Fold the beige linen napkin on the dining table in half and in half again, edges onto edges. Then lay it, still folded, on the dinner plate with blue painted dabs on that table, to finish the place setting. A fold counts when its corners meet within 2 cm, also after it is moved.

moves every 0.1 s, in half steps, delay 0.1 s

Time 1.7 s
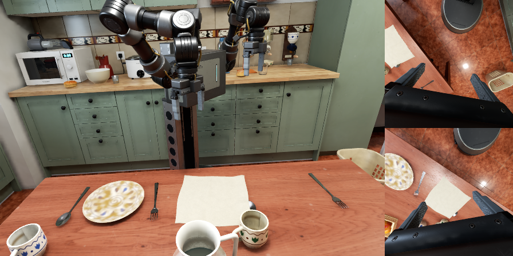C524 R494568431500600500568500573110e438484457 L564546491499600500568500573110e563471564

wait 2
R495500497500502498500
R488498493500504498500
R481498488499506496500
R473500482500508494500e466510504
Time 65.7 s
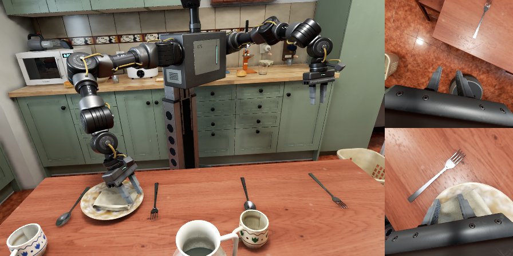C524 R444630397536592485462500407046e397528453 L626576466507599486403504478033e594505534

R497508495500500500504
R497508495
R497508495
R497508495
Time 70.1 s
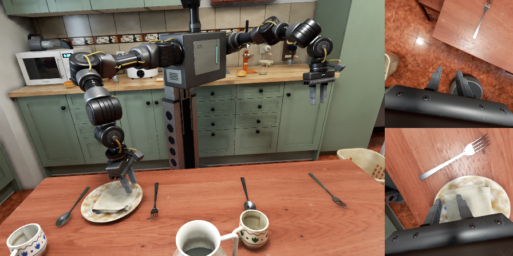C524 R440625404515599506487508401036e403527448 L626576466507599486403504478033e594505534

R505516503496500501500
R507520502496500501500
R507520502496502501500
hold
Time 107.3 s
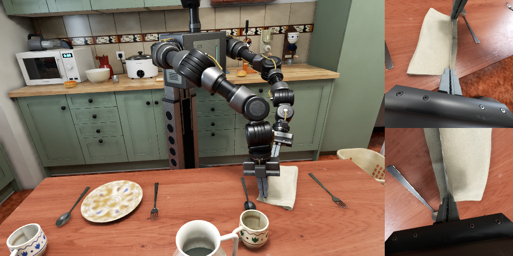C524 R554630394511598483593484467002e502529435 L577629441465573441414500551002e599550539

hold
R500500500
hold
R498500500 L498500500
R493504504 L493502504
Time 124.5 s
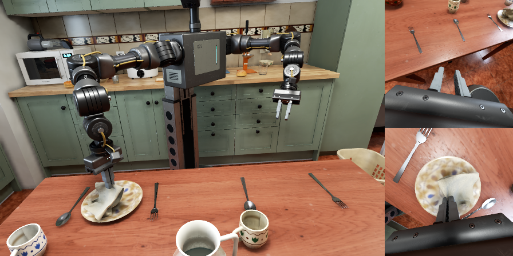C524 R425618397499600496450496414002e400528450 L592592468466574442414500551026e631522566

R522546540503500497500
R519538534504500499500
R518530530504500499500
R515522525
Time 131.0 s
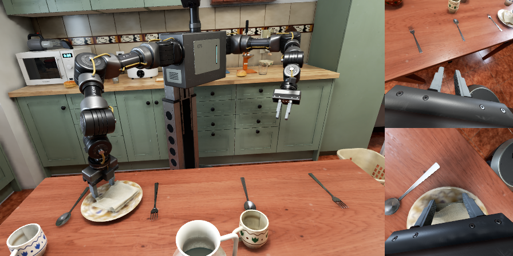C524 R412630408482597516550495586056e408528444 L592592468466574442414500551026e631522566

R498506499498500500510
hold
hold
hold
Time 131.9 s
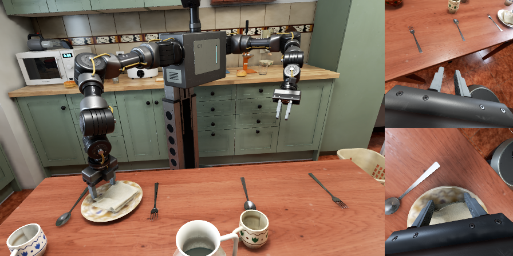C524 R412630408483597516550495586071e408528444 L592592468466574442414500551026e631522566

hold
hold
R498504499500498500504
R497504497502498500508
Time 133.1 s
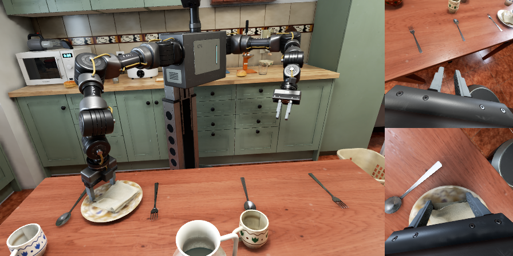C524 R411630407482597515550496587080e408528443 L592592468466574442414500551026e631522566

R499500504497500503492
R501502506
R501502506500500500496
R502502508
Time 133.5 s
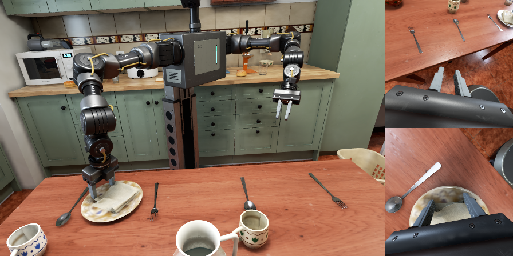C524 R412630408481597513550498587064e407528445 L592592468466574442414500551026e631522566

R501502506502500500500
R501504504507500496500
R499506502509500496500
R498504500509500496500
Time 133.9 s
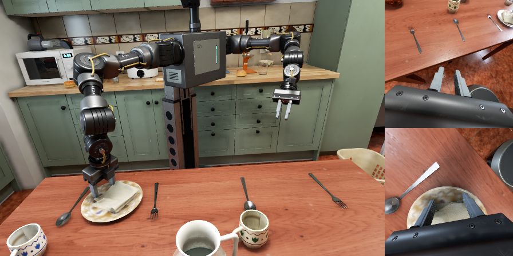C524 R412630408483597516550494587064e407528444 L592592468466574442414500551026e631522566

R498502500505500497505
hold
R498504499500498500509
R497504497499498502500
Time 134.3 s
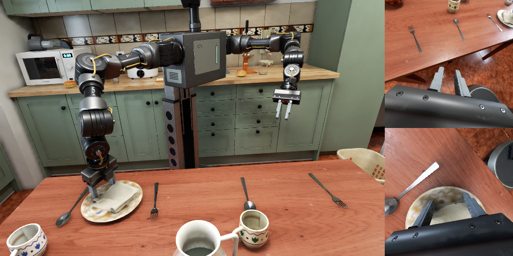C524 R412630408484597519549491586073e409528443 L592592468466574442414500551026e631522566

R495504495
hold
hold
R498504500
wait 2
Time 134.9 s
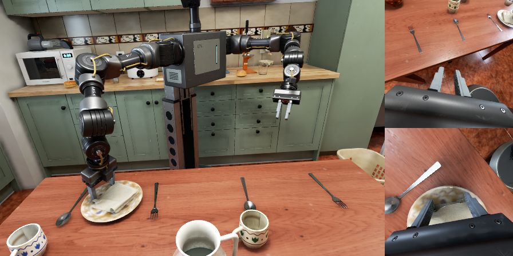C524 R412630408483597518549493587073e409528443 L592592468466574442414500551026e631522566

R498504499502500500496
hold
R496504499500500500500
R496504499496500501500
hold
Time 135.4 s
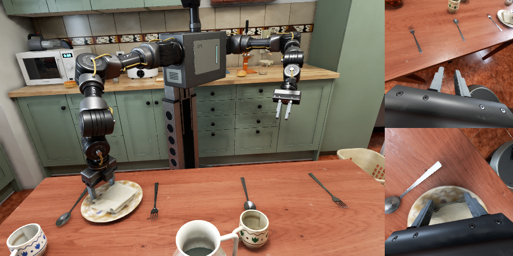C524 R411630407483597517549493587069e409528443 L592592468466574442414500551026e631522566

R498504500498500500505
R498504499
R498504499500498502506
R497504497
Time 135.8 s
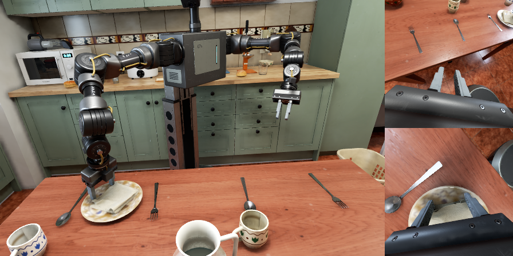C524 R411630407482597515548495587073e408528444 L592592468466574442414500551026e631522566

R497504495
R497504497500500500500
R498504499
hold
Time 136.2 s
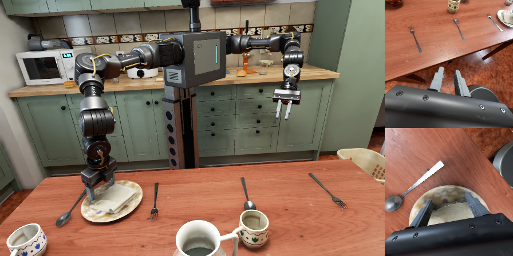C524 R411630406481597515547495588078e409528443 L592592468466574442414500551026e631522566

hold
R497504497500498500505
R497504495500498500509
R497504495500498500500
R495504495500496500505
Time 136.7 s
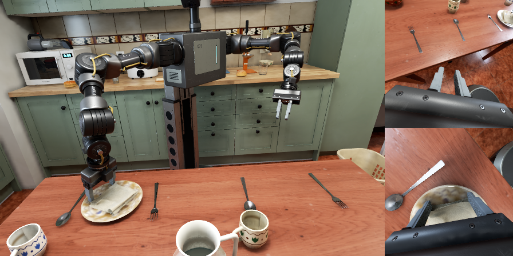C524 R411630406481597514547496588086e409528443 L592592468466574442414500551026e631522566

R495504495
R497504495500498500500
R497504497
hold
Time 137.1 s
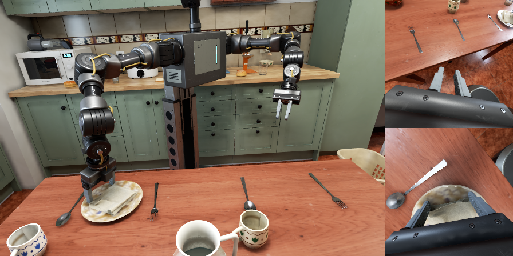C524 R411630405480597513545497589091e408528443 L592592468466574442414500551026e631522566

hold
R498498499
R496488499
R494474501
R495460503
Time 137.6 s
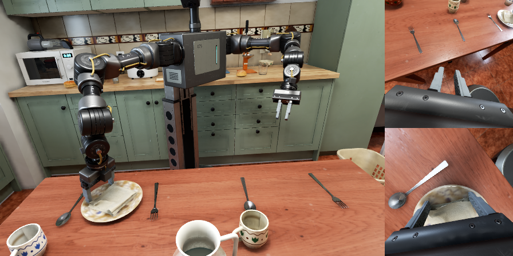C524 R410628405481597513545497589091e408528444 L592592468466574442414500551026e631522566

R491448504500500498500 L500500502
R484440500496500493500
R471438491490502486500
R460440479486504479500
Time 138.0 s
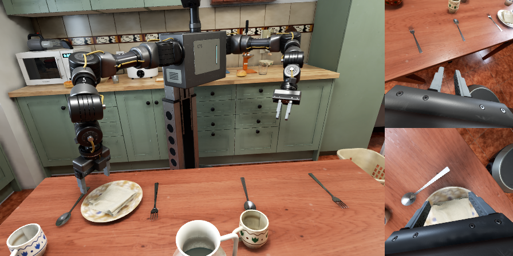C524 R408619405483598512545497589091e402526448 L592592468466574442414500551026e631522566

R449442470484504477500
R448446466484502477500
R465464478490502486500
R487486491
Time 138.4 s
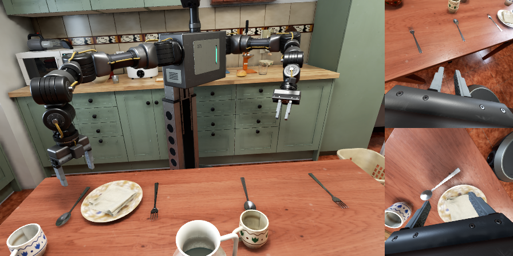C524 R397606399500600501546499589091e394526456 L591592468466574442414500551026e631522566

R499498496498500500500
hold
hold
R506512499491500482500e478492520
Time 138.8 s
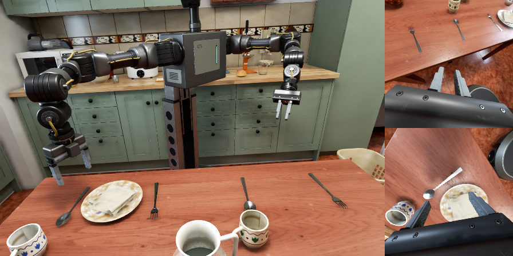C524 R397605398500600500546500589091e393526457 L592592468466574442414500551026e631522566

R511526495483500465500e465494540
R510532498479500458500
R513530495477500456500
R513532495476500454500
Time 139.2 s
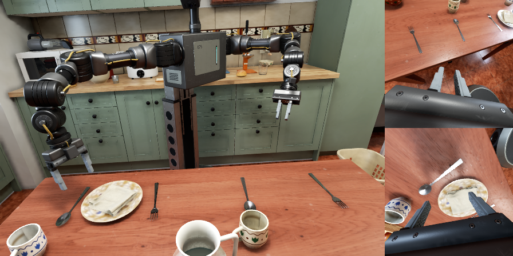C524 R399610397523597489546499589091e388525463 L591592468466574442414500551026e631522566

R513532495476500454500
R513534495476502454500
R513532495477502456500
R513532495477500456500e502574524
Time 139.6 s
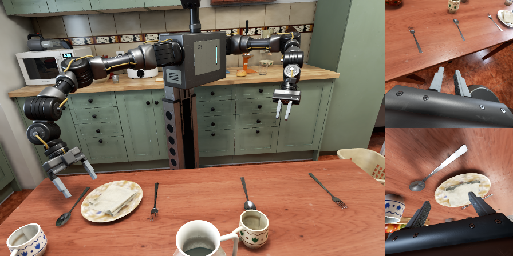C524 R401616396548585476547499589091e382532471 L592592468466574442414500551026e631522566

R513530495477500458500
R509522496485500473500
hold
hold
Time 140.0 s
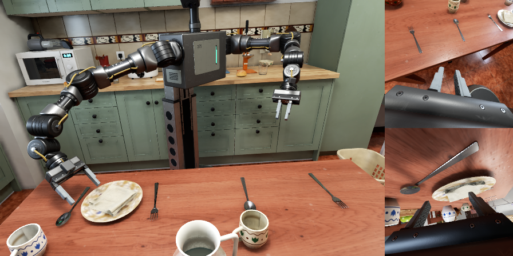C524 R404622395568565465546499589091e383545474 L591592468466574442414500551026e631522566

hold
R500498502
hold
hold
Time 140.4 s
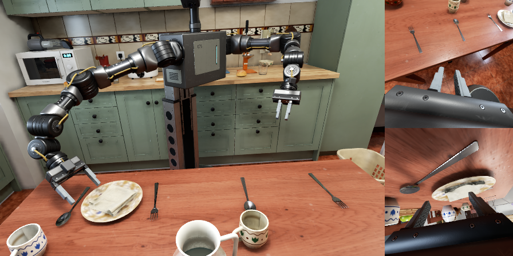C524 R404622395568565465546500589091e383545474 L592592468466574442414500551026e631522566

R500500498506502517460
R500498498515502535460
R499498496520502545460
R499498496520502546460
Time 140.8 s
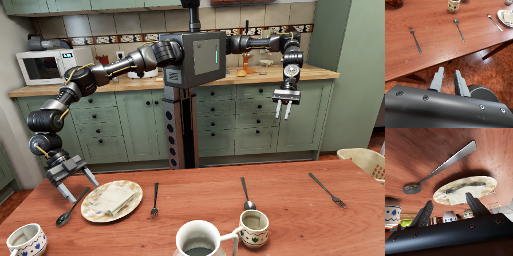C524 R403622395557576469547501588072e383541473 L591592468466574442414500551026e631522566

R499500496518502547460
R500500498518502547466
R500500498520502546500
R501498496520504546500
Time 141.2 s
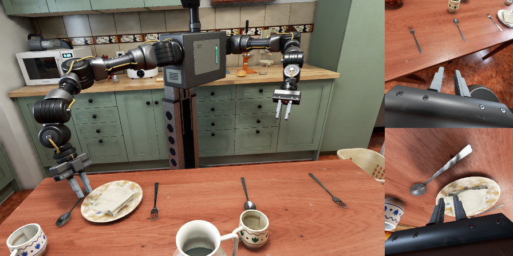C524 R403622394528594480548505588016e385533467 L591592468466574442414500551026e631522566

R501500496520504546500
R501500498520502546500
R500502498517502543500
R501506498513502536500
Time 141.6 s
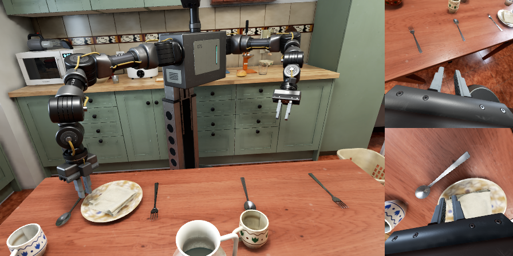C524 R403622393496600493547508588016e395528454 L592592468466574442414500551026e631522566

R502518500509502520500
R502526500
R500520500500500502500
R500508500
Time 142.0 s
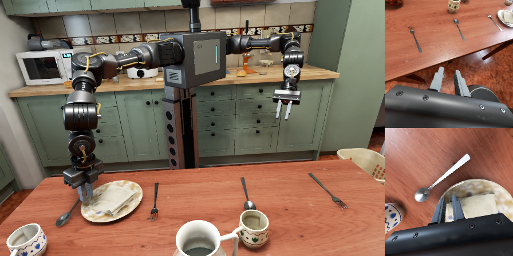C524 R404626393483599498547510588016e405527446 L592592468466574442414500551026e631522566

hold
hold
hold
R500506500
R500512500
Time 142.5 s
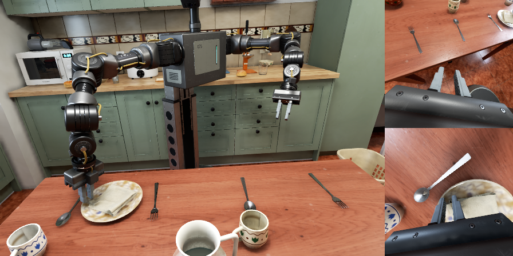C524 R404626393482598498547510588016e405527446 L592592468466574442414500551026e631522566

R500514500
R500512500502500500500
R500506498
R497502495
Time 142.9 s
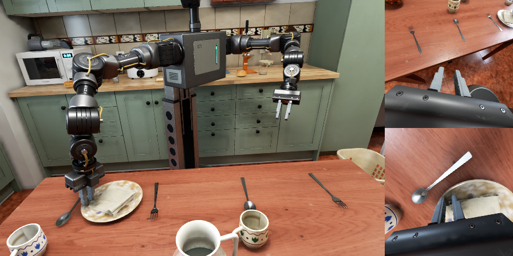C524 R404629393483598498547510588016e406528445 L592592468466574442414500551026e631522566

R496500491
R498500490
R498500490
R498500490
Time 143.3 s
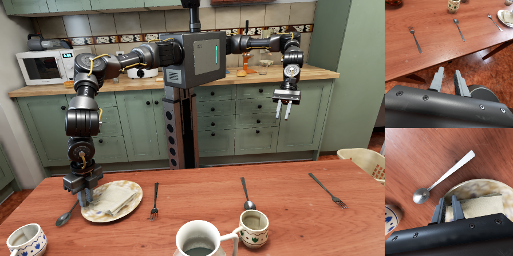C524 R403629391483598499547509588016e408528444 L591592468466574442414500551026e631522566

R498498490
R500498492
hold
hold
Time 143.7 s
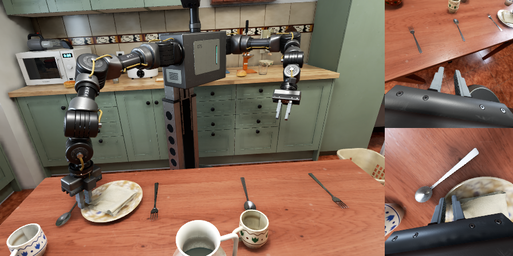C524 R403629389483598499547509588016e410528442 L592592468466574442414500551026e631522566

R500496500
R499490502
R497480505
R496470507500500500534
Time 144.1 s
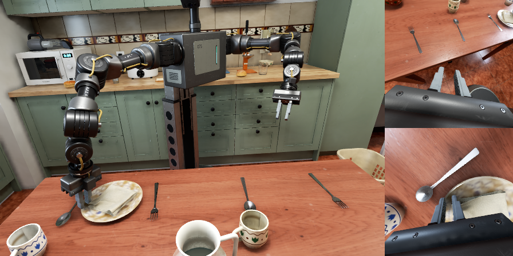C524 R403629389483598499547509588016e410528442 L592592468466574442414500551026e631522566

R494458508
R492454508
R495468505
hold
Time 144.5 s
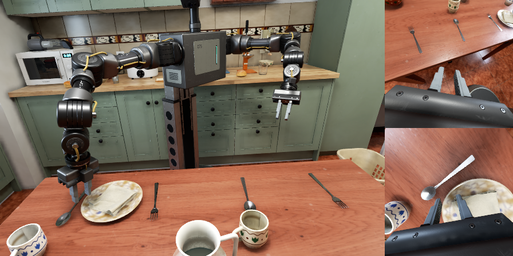C524 R401621391483599499547509588043e405527446 L592592468466574442414500551026e631522566

hold
R500500500
hold
hold
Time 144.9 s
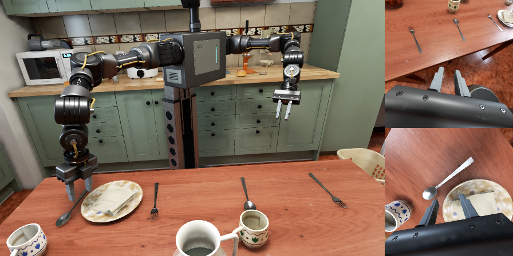C524 R401619391483598499547509588050e404526446 L592592468466574442414500551026e631522566

hold
R509490487501472498530
R518482473505444495500
R523476467506432492500
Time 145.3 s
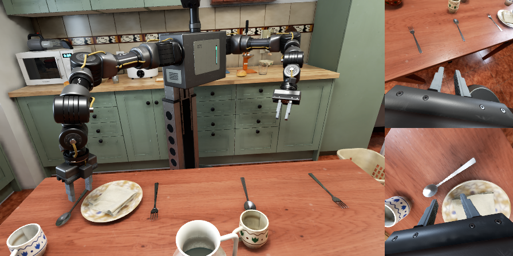C524 R402618389484599498535508593061e405526446 L591592468466574442414500551026e631522566

R521478468506432492500
R521478468506432492500
R521478468506432492500
R523476467506430492500
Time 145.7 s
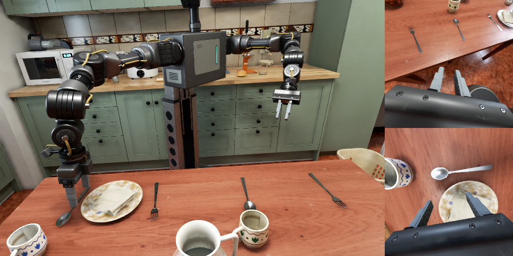C524 R406614383491600496488503599080e409526443 L591592468466574442414500551026e631522566

R521476468506430492500
R521476468506430492500
R519480470507436494500
R514486480503458497500
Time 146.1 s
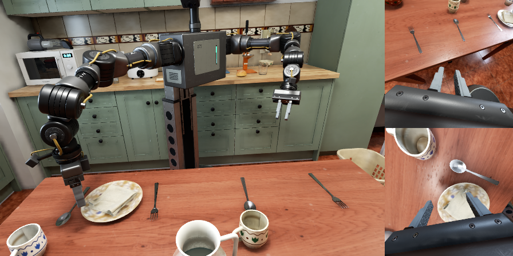C524 R410609377498600498448500585080e420525437 L591592468466574442414500551026e631522566

hold
R498498500500496500500
hold
hold
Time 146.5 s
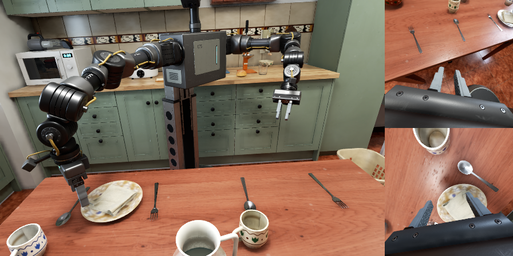C524 R412608374500600500433500574080e428526433 L591592468466574442414500551026e631522566

hold
hold
R510470491
R520442482
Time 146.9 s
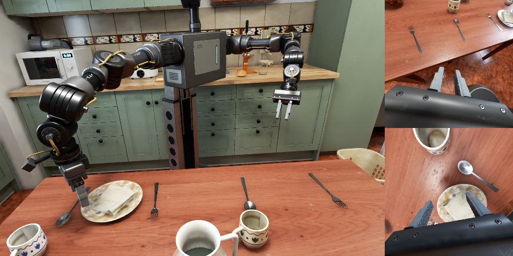C524 R412607374500600500433500574080e428526433 L592592468466574442414500551026e631522566

R529426476
R531430478e541462490
R521454484
Re498484500
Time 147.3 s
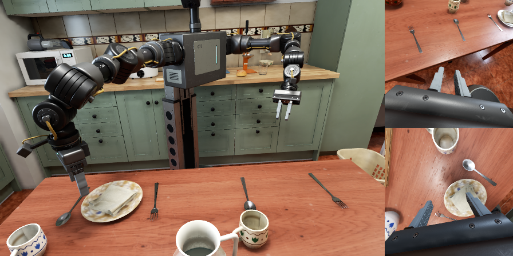C524 R417595370500600500433500574080e439521429 L592593468466574442414500551026e631522566

Re492496502
R498502500e488494503
Re490494502
hold
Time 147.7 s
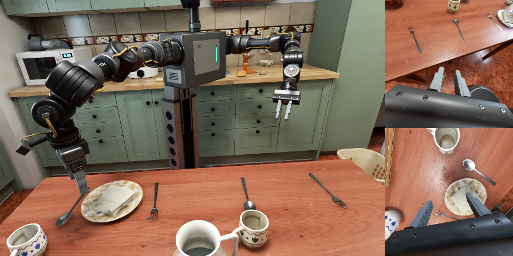C524 R418593369500600500433500574080e439519429 L591592468466574442414500551026e631522566

hold
hold
hold
hold
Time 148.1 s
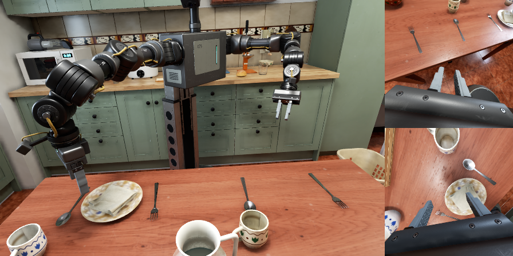C524 R418593369500600500433500574080e439519429 L592592468466574442414500551026e631522566

hold
hold
hold
hold
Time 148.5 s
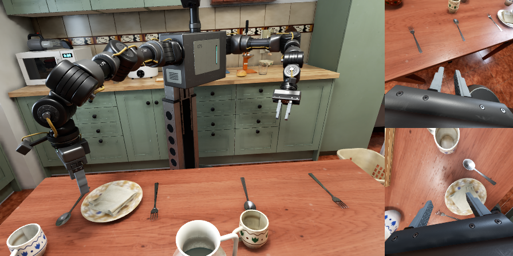C524 R418593369500600500433500574080e439519429 L592592468466574442414500551026e631522566

hold
hold
hold
hold
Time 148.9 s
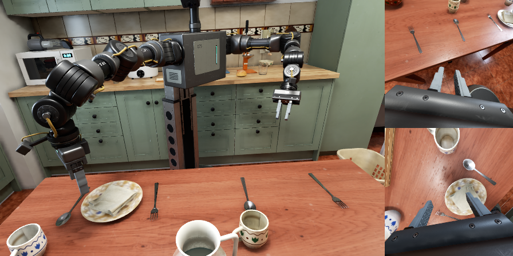C524 R418593369500600500433500574080e439519429 L592592468466574442414500551026e631522566

done
